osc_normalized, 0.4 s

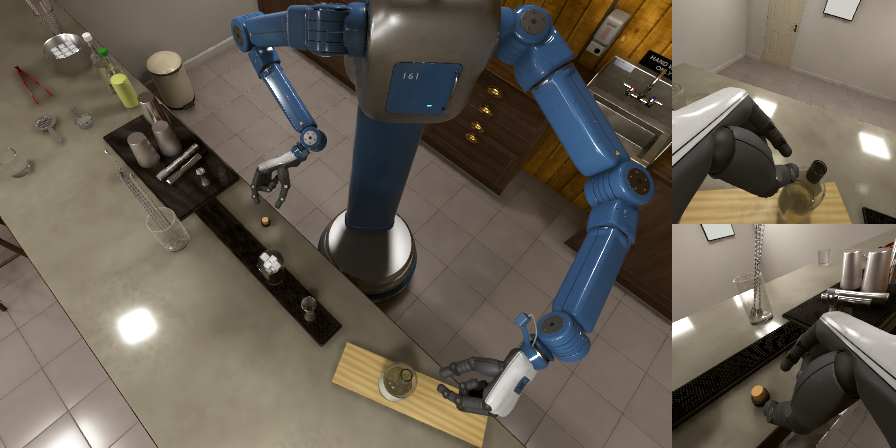R 264 -469 64, 71 -16 -68, -18 -98 4, 33, tips 21 29 176, 21 104 178, 9 62 105, -14 57 94, -30 56 85. L 895 34 284, -18 -71 -68, -97 24 0, 2, tips 21 -49 176, 23 -84 178, 9 -62 106, -14 -57 94, -30 -55 85. Camera 1013 -256 1267, -48 2 -88, 0 100 3

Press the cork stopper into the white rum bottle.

[0.094, -0.015, -0.068, 0.000, 0.000, 0.000, 0.52, 0.000, 0.000, 0.000, 0.000, 0.000, 0.000, 0.000, 0.000, 0.000, 0.000, 0.000, 0.000, 0.000, 0.000, 0.000, 0.000, 0.000, 0.000, 0.000, 0.000, 0.000, 0.96, 0.000, 0.000, 0.000, 0.000, 0.000, 0.000, 0.000, 0.000, 0.000, 0.000, 0.000, 0.000, 0.000, 0.000, 0.000]
